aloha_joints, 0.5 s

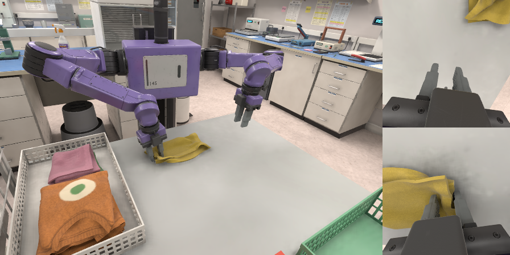R joints 112 43 56 120 -60 -70 75, 411 -115 796, -3 14 -99, 21 -97 -14, 30. L joints 99 59 90 113 -39 -116 12, 448 216 917, -6 -6 -100, -98 -16 7, 30. Torso joints 647. Base. Camera 1072 -246 1319, -80 32 -51, 35 94 5
[1.730, 1.035, 1.567, 1.964, -0.679, -2.024, 0.210, 0.32, 1.963, 0.743, 0.973, 2.087, -1.046, -1.214, 1.314, 0.32, 0.647, 0.000, 0.000, 0.000]

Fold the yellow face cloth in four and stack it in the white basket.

[1.729, 1.038, 1.567, 1.964, -0.678, -2.024, 0.207, 0.32, 1.938, 0.760, 0.985, 2.087, -1.049, -1.169, 1.280, 0.23, 0.646, 0.000, 0.000, 0.001]
